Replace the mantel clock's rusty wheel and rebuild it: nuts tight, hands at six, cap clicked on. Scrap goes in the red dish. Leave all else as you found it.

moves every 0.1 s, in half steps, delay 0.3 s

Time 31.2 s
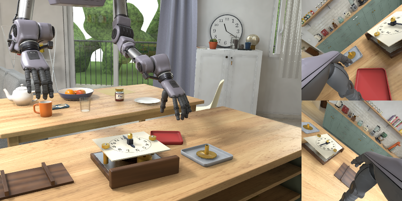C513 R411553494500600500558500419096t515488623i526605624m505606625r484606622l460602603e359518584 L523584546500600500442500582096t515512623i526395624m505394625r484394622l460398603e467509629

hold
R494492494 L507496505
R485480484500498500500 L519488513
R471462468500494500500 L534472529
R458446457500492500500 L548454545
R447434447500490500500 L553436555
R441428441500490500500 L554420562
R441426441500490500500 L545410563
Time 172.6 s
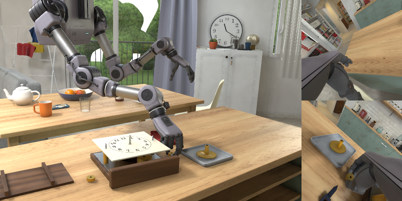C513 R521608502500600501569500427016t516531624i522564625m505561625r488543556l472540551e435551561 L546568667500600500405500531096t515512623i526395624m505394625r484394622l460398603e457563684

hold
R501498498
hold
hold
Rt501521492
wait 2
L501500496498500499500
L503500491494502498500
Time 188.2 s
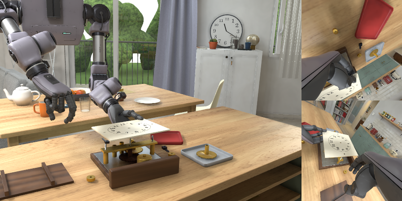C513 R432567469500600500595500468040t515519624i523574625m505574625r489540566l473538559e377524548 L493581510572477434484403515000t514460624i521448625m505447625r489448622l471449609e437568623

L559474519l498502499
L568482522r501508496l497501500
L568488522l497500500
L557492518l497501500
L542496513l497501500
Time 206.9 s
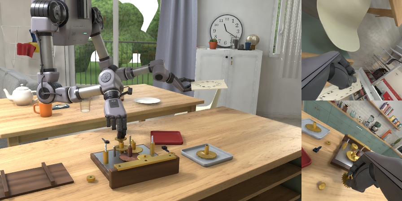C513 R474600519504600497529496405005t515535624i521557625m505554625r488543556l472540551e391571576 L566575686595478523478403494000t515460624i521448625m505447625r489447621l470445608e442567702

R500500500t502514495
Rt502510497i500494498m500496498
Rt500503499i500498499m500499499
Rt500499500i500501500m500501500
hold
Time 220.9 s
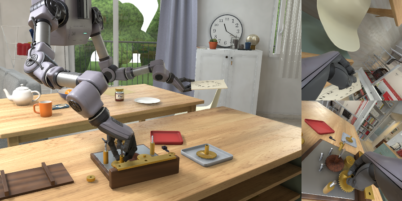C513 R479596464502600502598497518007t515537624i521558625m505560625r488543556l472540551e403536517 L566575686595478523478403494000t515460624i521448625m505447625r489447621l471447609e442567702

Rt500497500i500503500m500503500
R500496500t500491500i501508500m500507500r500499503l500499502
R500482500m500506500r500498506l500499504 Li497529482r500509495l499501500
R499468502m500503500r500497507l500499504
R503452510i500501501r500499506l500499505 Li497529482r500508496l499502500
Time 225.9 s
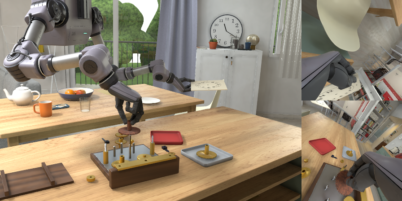C513 R483572488503600502598497518005t515535624i521555625m505557625r488543556l472540551e382532513 L566575686595478523478403494000t515460624i521448625m505447625r489446621l470446608e442567702

R477502581 Li497529482l498502499
R486502557 Li497529482l498502499
R494500530 Li497529482l498502500
R499500510 Li497529482l498501500
Li497529482l498501500
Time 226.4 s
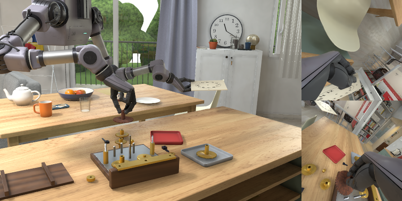C513 R476571512503600501598497518005t515535624i521555625m505557625r488543556l472540551e369527512 L566575686595478523478403494000t515460624i521448625m505447625r489446621l470446608e442567702

R501500498501500503500 Li497529482l498502499
Li497529482l498502500
Li497529482l498501500
Li497529482l498501500 B501501500
Li497529482l498502499 B506506505
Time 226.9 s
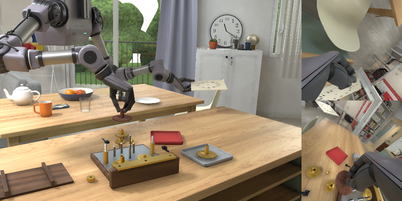C513 R475571514502600502598498518005t515535624i521555625m505557625r488543556l472540551e370527512 L566575686595478523478403494000t515460624i521448625m505447625r489446621l470446608e442567702

Li497529482l498502499 B516517512
Li497529482l498501500 B527529520
Li497529482r500506497l498500500 B535539526
Li497529482r500506497l498501500 B539543529
Li497529482r500506497l498502500 B538542529
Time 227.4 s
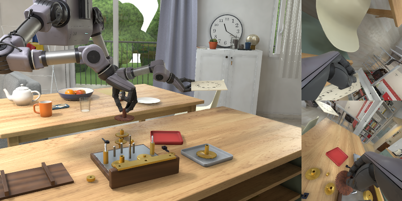C513 R482571518502600502598498520005t515535624i521555625m505557625r488543556l472540551e380527516 L569576692594478525479402494000t515460624i521448625m505447625r489446621l471446608e447567708

Li497529482l498501500 B533536525
Li497529482r500506498l498502500 B523525517
Li497529482r500506498l499502499 B512512508
Li497529482m500514492l499502499
R496498494 Li497529482l499502499
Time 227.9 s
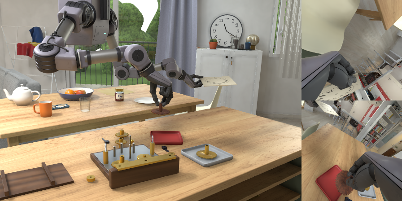C513 R517571544502600502596498529005t515535624i521555625m505557625r488543556l472540551e413528530 L587575725591477534479403492000t515460624i521448625m505447625r489446621l470446608e463567727

Li497529482l498501500
Li497529482r500506497l498500500
Li497529482l498501500
Li497529482r500506497l498501500
Li497529482l498501500
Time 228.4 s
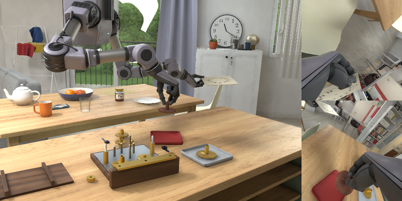C513 R519571545501600502596498530005t515535624i521555625m505557625r488543556l472540551e414527530 L587575727591478534479403492000t515460624i521448625m505447625r489446621l470446608e463567728

Li497529482r500506498l498501500
Li497529482r500506498l499501500
Li497529482r500506498l499502500
R500506500 Li497529482l499502500
R500522500 Li497529482r500507497l499502499
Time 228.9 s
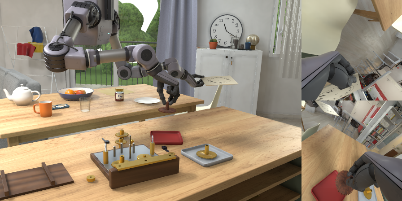C513 R519571545502600502596498530005t515535624i521555625m505557625r488543556l472540551e414527530 L588575727591478534479403492000t515460624i521448625m505447625r489446621l470446608e463567728

R501542503 Li497529482r500507497l499502499
R501564503498500499500 Li497529482l499502499
R501582503 Li497529482r500506497l498501500
R499588502 Li497529482l498501500
R499584502497500501500 Li497529482l498501500
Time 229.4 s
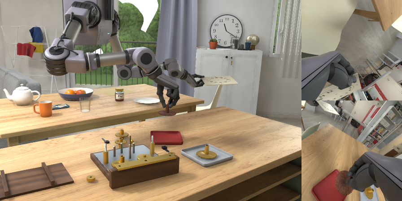C513 R519577545501600502595498530005t515535624i521555625m505557625r488543556l472540551e414537536 L588575727591478534479403492000t515460624i521448625m505447625r489446621l471447608e463567728

R499570502 Li497529482r500506498l499501500
R501552503 Lt513451463i497529482r500505498l499501500
R502534501498500499500 Li497529482r500506498l499501500
R501520498 Lt512451463i497529482r500506497l499502499
Li497529482l499502500
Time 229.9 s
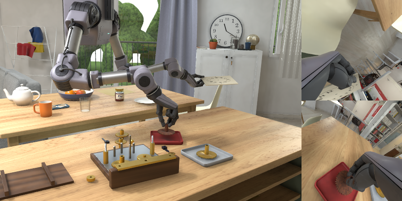C513 R519598546501600501595499530005t515535624i521555625m505557625r488543556l472540551e416551550 L588575727591478534479403492000t515460624i521448625m505447625r489446621l470446608e463567728

Li497529482r500506498l499501500
Li497529482m500514493r500505498l499501500
R500502500 Li497529482r500505498l499502499
R500498500 Li497529482r500506498l499502499
Li497529482r500506498l499501500
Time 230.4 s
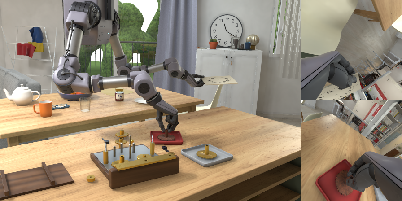C513 R519601546501600500595498530005t515535624i521555625m505556625r488543556l472540551e416552551 L588575727591478534479403492000t515460624i521448625m505447625r489446621l471447608e463567728

Li497529482r500506498l499501500
Li497529482r500506497l499501500
R500502500t501510497i500495499m500496499 Li497529482l499502500
Rt500503499i500499499m500499499 Li497529482r500506497l499502500
R501504498500498500500t500499500i500500499m500501500 Li497529482r500506498l499502499
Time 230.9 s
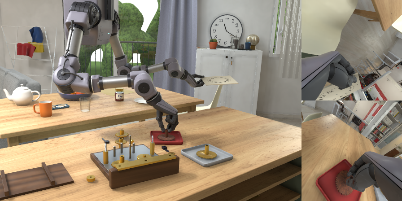C513 R519601546501600500595499530005t515535624i521555625m505557625r488543556l472540551e416552551 L588575727591478534479403492000t515460624i521448625m505447625r489446621l471447608e463567728

Li497529482r500505498l499503499
R500502500500500500500t500499500i500501500m500501500 Li497529482l499502499
Rm500501500 Li497529482r500506498l499501500
Rt500497500i500504501m500504500 Li497529482r500506498l499501500
Rt500493500i501510500m500508500r500499503l500499503 Li497529482l499501500
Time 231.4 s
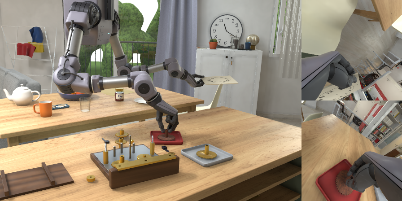C513 R519601546501600500595499531009t515533625i521556625m505558625r488543556l472540551e416552551 L588575727591478534479403492000t515460624i521448625m505447625r489446621l471447608e463567728

R501496498i501511500m500508500r500499505l500499504 Li497529482l499502499
R500480500t500497500i501507500m500505500r500499506l500499504 Li497529482l499502499
R503466497i500502500r500499506l500499504 Li497529482l499502500
R510460489500504500500r500499505l500499504 Li497529482l499501500
R519466477500508500500 Li497529482l499501500
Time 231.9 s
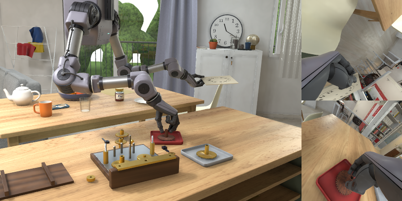C513 R519601546501600500595499530024t515527625i522566625m505566625r488542559l473539554e416552550 L588575727591478534479403492000t515460624i521448625m505447625r489446621l471447608e463567728

R533472461501516498500r500499502l500499502 Li497529482r500507497l499502499
R545480444503520499500 Li497529482r500507497l499502499
R553484436503522499500 Li497529482l499502499
R555488435500524500500 Li497529482r500506497l499501500
R553492434500524500500 Li497529482r500506497l499500500
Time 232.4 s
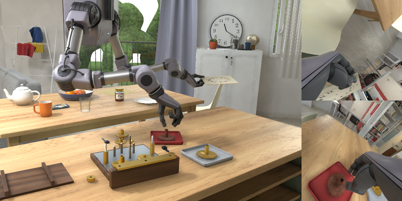C513 R524592539502600501597498522025t515527625i522567625m505567625r489540566l473538559e422549547 L588575727591478534479403492000t515460624i521448625m505447625r489446621l471447608e463567728

R553496434500524500500 Li497529482l499501500
R554498432501524498500 Li497529482r500506498l499501500
R555502435499524497500 Li497529482r500506498l499501500
R555506435498524499500 Li497529482l499501500
R555508435498524499500 Lt511451464i497529483l499502499
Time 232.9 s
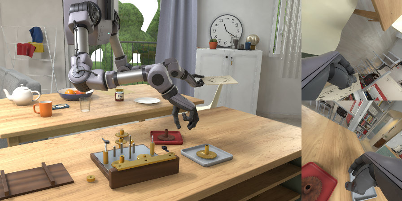C513 R538590522502600502600498502025t515527625i522567625m505567625r489540566l473537559e439549549 L588575727591478534479403492000t515460624i521448625m505447625r489446621l471447608e463567728

R549512439498522499500 Li497529483r500507497l499502499
R540520448498520499500 Li497529483r500507497l499502499
R526528469 Li497529482r500507497l499501500
R514530486498506499500 Li497529482l499500500
R503520497 Li497529482l499501500
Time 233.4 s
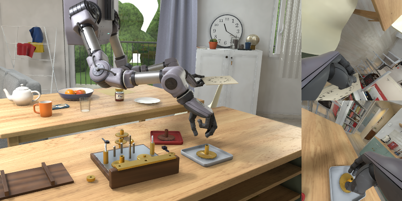C513 R551592506503600502598497482025t515527625i522567625m505567625r489540566l473537559e459544553 L588575727591478534479403492000t515460624i521448625m505447625r489446621l471447608e463567728

Li497529482l499501500
Li497529483l499501500
Li497529483l499502500
R500504500t500503500i500498500m500498500 Li497529483l499502499
R501514498t500506500i500495500m500495500 Li497529482l499502499
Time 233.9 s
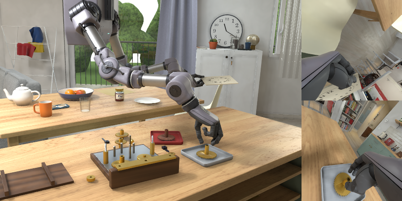C513 R553597503504600502597497478025t515527625i522567625m505567625r489540566l473537559e463543554 L588575727591478534479403492000t515460624i521448625m505447625r489446621l471446608e463567728

R501522498 Li497529482l499502499
R501524498t500505500i500495500m500495500 Li497529482l499501500
R500520500t500505500i500495500m500495500 Li497529482m500514492l499501500
R500512500t500505500i500495500m500495500 Li497529482l499501500
Rt500503500i500495500m500495500 Li497529483l499501500
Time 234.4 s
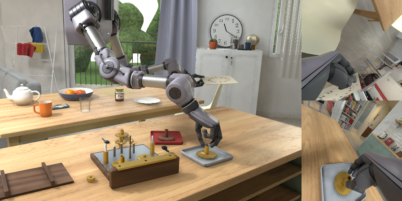C513 R553600503504600501597497478015t515532625i522563625m505563625r489540566l473537559e464542555 L588575727591478534479403492000t515460624i521448625m505447625r489446621l471447608e463567728

Ri500499500m500499500 Li497529483l499501500
Rt501508498i500497499m500498499r500500499 Li497529483l499502500
Rt501514495i500495497m500496497r500500497l500500498 Lr500507497l499502499
Rt502517494i499492497m500494497 Li497529482l499502499
Rt501515494r500500497l500500497 Li497529482l499502499
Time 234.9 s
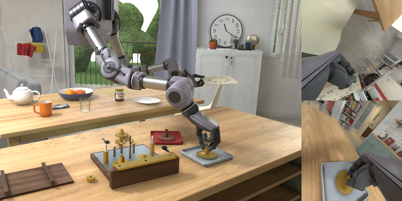C513 R553602503504600501597497478009t515534625i521559626m505558626r489540566l473537559e465542555 L588575727591478534479403492000t515460624i521448625m505447625r489446621l471447608e463567728

Rt502513495i499491497m500493497r500500497 Li497529482r500506497l499501500
Rl500500498 Li497529483l499500500
Rr500500497l500500498 Li497529483r500506497l499501500
R502498501 Li497529483r500506497l499501500
R502492501r500501497l500501498 Ll499501500
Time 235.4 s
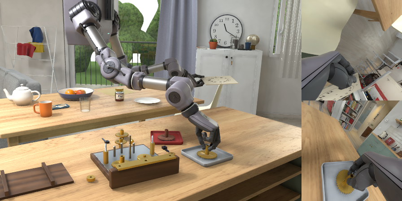C513 R553602503504600501597497478006t514537624i521559625m505558625r489540561l473537556e465542555 L588575727591478534479403492000t515460624i521448625m505447625r489446621l471447608e463567728

R502482501 Li497529482r500506498l499502500
R499468497 Li497529482r500506498l499502499
R494454500r500501499l500501498 Li497529482l499502499
R483440507 Li497529483l499502499
R467430514 Li497529483l499501500
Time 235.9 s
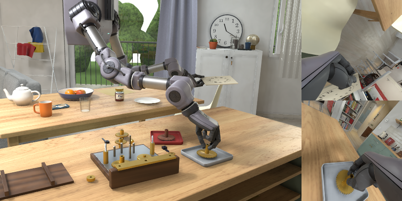C513 R553600503504600501597497478006t514537624i521558625m505557625r488541557l473538553e463543555 L588575727591478534479403492000t515460624i521448625m505447625r489446621l471447608e463567728

R452422521r500501499l500501499 Li497529483l499501500
R444422527 Li497529482l499501500
R439424529502500501500 Li497529482l499501500
R437430528501500503500 Li497529482r500507497l499502500
R442444526 Li497529483r500507497l499502499
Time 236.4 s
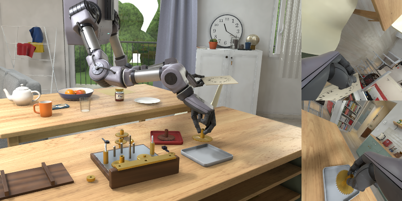C513 R545583506504600501597496478006t514537624i521558625m505557625r488542556l472540551e446545547 L588575727591478534479403492000t515460624i521448625m505447625r489446621l471447608e463567728

R453464524 Li497529483r500507497l499502499
R471490515 Li497529483l499502499
R485508507 Li497529482r500506497l499501500
R495510502 Li497529482r500506497l499501500
Li497529482r500506497l499501500
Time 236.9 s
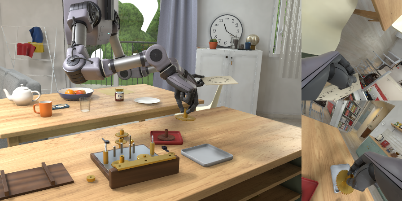C513 R531569513503600500597497478006t514537624i521558625m505557625r488542556l472540551e428537536 L588575727591478534479403492000t515460624i521448625m505447625r489446621l471447608e463567728

Li497529483l499501500
Li497529483r500506498l499502500
Li497529483r500506498l499502499 B499499499
Rt504514495r500501500 Li497529482l499502499 B493493496
Li497529482l499502499 B483482489
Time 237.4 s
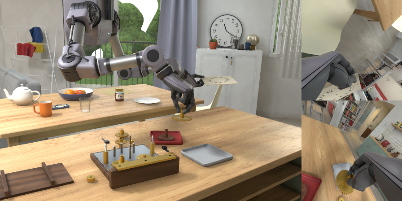C513 R530571514503600501597497478006t514537624i521558625m505557625r488542556l472540551e426537536 L588575727591478534479403492000t515460624i521448625m505447625r489446621l471447608e463567728

Li497529482l499501500 B471471482
Li497529483r500507497l499501500 B462463477
Rt502513495 Lt512451464i497529483r500507497l499501500 B458460475
Li497529483r500507497l499502500 B460461475
Li497529482l499502500 B466466478
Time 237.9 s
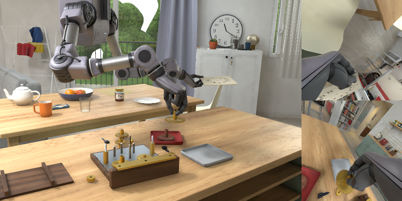C513 R516571503503600501597497474005t516537624i521558625m505557625r488543556l472540551e409537527 L581575714592478531479403493000t515460624i521448625m505447625r489446621l471447608e455567717

Li497529482r500506497l499502499 B475475484
Li497529482r500506497l499502499 B488488492
Li497529482l499502500
Rt501513496 Li497529482r500505498l498500500
Li497529482r500505498l499501500
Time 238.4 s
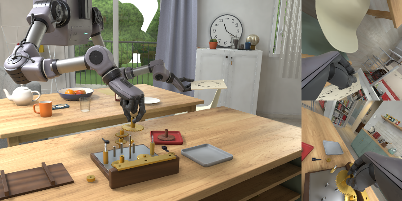C513 R483571481503600501594498467005t516537624i521558625m505557625r488543556l472540551e383537516 L564576687595478524479402494000t515460624i521448625m505447625r489446621l471448608e441567702

Li497529483l499502499
Li497529483l499502500
Ll499501500
Li497529482l499501500
Li497529482l499502499
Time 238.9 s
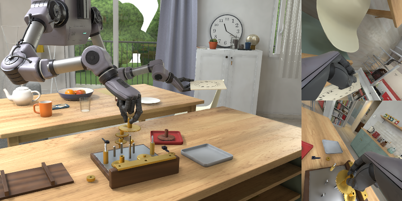C513 R484571482503600501594498467006t515537624i521558625m505557625r488543556l472540551e383537516 L565575688594478524479403494000t515460624i521448625m505447625r489446621l471447608e441567703

Li497529482l499502499
Li497529482l499502499
Li497529482r500506498l499501500
R502504501 Li497529482r500506498l498501500
R502510501 Li497529482r500506498l498501500
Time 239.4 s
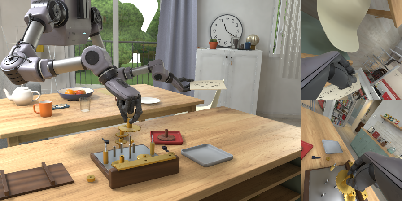C513 R484571482503600501594498467006t515537624i521558625m505557625r488543556l472540551e383537516 L565575688594478524478403494000t515460624i521448625m505447625r489446621l471447608e441567702

R501512503 Li497529482m500514493r500506497l499502500
R501510503 Li497529482l499502500
R502510501 Li497529482r500506497l499502499
R504510501 Li497529482l499503499
R504510501 Li497529482r500506498l499502499
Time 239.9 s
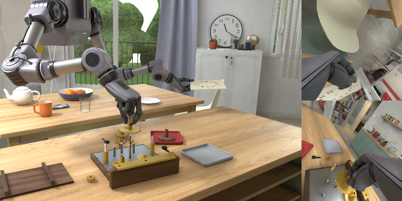C513 R484573482503600501594498467006t515537624i521558625m505557625r488543556l472540551e384538517 L565575688594478524478403494000t515460624i521448625m505447625r489446621l471447608e441567702

R502512501 Li497529482r500505498l498501500
R500512500498500499500 Li497529482l498501500
R500512500 Li497529482r500506497l499501500
R500510500 Li497529482l499502499
R500510500 Li497529482l499502499
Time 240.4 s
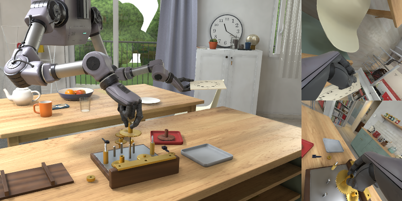C513 R485576483503600501594498467006t515537624i521558625m505557625r488543556l472540551e385541519 L565575688594478524478403494000t515460624i521448625m505447625r489446621l471447608e441567702

Li497529482r500505498l499502500
R500502500 Li497529482r500505498l498500500
Li497529482r500505498l498501500
Li497529482r500506498l499502499
R501500498 Li497529482r500506498l499502499
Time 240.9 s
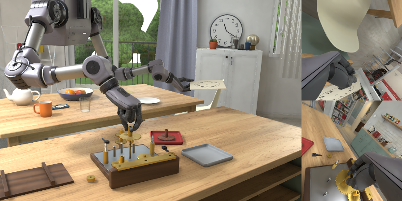C513 R484579483503600500594497467006t515537624i521558625m505557625r488543556l472540551e385542520 L565575688594478524478403494000t515460624i521448625m505447625r489446621l471447608e441567702

R501512498 Li497529482m500514492l499502500
R502526501 Li497529482r500506497l498501500
R501536503 Li497529482r500506497l499501500
R500538500 Li497529482r500506497l499502499
R501538498 Lt511451464i497529482r500506498l499502499
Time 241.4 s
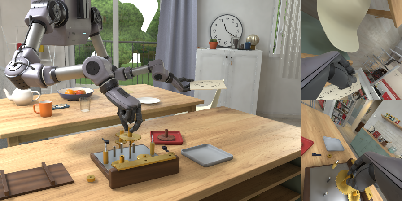C513 R484580482503600500594497467006t515537624i521558625m505557625r488543556l472540551e385543521 L565575688594478524478403494000t515460624i521448625m505447625r489446621l471447608e441567702

R500540500 Li497529482l499501500
R501538503 Li497529482l498501500
R500538500 Li497529482r500506497l498501500
R500530500 Li497529482r500507497l499502499
R502520501 Li497529482l499502499
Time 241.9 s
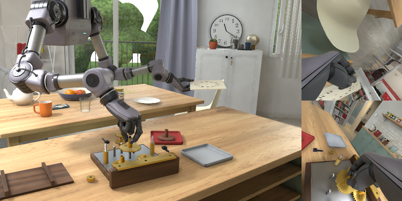C513 R484590483503600500594497467006t515537624i521558625m505557625r488543556l472540551e387548525 L565575688594478524478403494000t515460624i521448625m505447625r489446621l471447608e441567702

R500510500 Li497529482r500506497l499501500
Li497529482l498501500
Li497529482l498501500
Li497529482r500506498l499502500
Rt501510497i500494498m500496498 Li497529482r500506498l499502500
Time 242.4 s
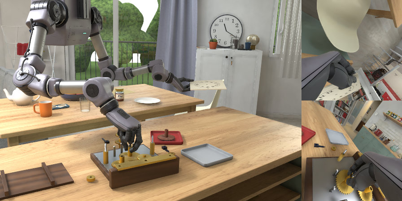C513 R484596483503600500594497467006t515537624i521558625m505557625r488543556l472540551e388550528 L565575688594478524478403494000t515460624i521448625m505447625r489446621l471447608e441567702

Rt500503499i500498499m500499499 Li497529482r500506498l499502499
Rt500499500i500501500m500501500 Li497529482l499503499
Li497529482l499502499
Ri500501500m500501500 Li497529482l498501500
Rt500499500i500501500 Li497529482l498501500
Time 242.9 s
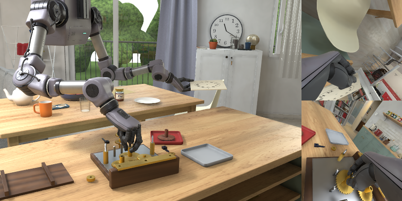C513 R484596483503600500594497467007t515536624i521558625m505558625r488543556l472540551e388550528 L565575688594478524478403494000t515460624i521448625m505447625r489446621l471447608e441567702

Rt500497500i500503500m500503500 Li497529482l498501500
Rt500492500i501507500m500507500r500499503l500499502 Li497529482r500507497l498502499
R500498500m500507500r500498506l500499504 Li497529482r500507497l499502499
R500486500r500497507l500499504 Li497529482r500507497l498502500
R500468500i500501500r500498506l500499505 Li497529482r500506497l498501500
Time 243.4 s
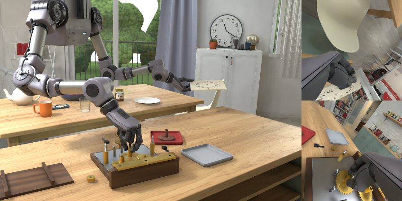C513 R484596483503600500594497467013t515533624i522562625m505560625r488543556l472540551e388550528 L565575688594478524478403494000t515460624i521448625m505447625r489446621l471446608e441567702

R501450498r500499504l500499504 Li497529482r500506497l498501500
R501440498l500499504 Li497529482r500506497l498502499
R497444484500498500500 Li497529482l498502500
R490456469502496501500r500500501 Li497529482r500506498l498501500
R483482445503492499500 Li497529482r500506498l498501500
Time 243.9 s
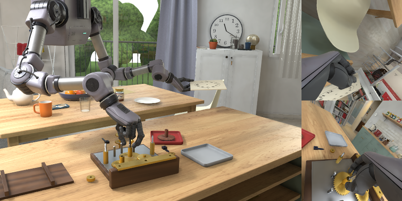C513 R484589483503600500594497467025t515527624i522567625m505567625r489540565l473538558e386546524 L565575688594478524478403494000t515460624i521448625m505447625r489446621l471446608e441567703

R478506431503490497500 Li497529482l498502499
R479528429501490496500 Li497529482r500507497l499502499
R481540440501492498500 Li497529482r500507497l498502500
R489544464 Lt512451464i497529482l498501500
R496538486 Li497529482r500506497l498501500
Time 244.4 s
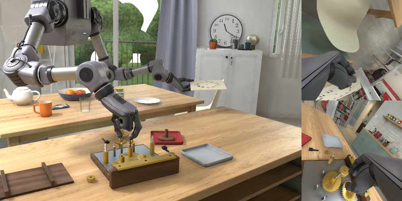C513 R481583471504600502596497472025t515527624i522567625m505567625r489540566l473537560e385537516 L565575688594478524478403494000t515460624i521448625m505447625r489446621l471447608e441567703

R499522497 Li497529482r500506497l498502499
Li497529482r500506497l498502499
Li497529482r500506498l498501500
Li497529482r500505498l498500500
R502502501t500502500i500499500m500499500 Li497529482l498500500
